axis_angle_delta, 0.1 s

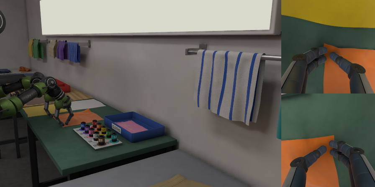R 416 -86 17, 2 0 -100, -100 6 -2, 5, tips 0 -12 145, 12 10 146, -12 10 147. L 407 110 17, 2 0 -100, 100 1 2, 4, tips 0 11 146, 12 -10 146, -12 -10 146. Base. Camera 18 -1484 487, 53 82 -21, 84 -54 0

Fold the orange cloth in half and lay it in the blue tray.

right position: -0.2 0.0 -0.2; rotation: -0.45 0.72 -0.53 0.3; gripper: 1.0; index: 0.0 0.5 0.2; middle: 0.0 0.4 0.1
left position: -0.2 0.0 -0.2; rotation: 0.13 0.96 0.23 0.2; gripper: 0.9; thumb: 0.0 0.0 0.0; index: 0.0 -0.5 0.2; middle: 0.0 -0.4 0.2
base: 0.0 0.0 0.0
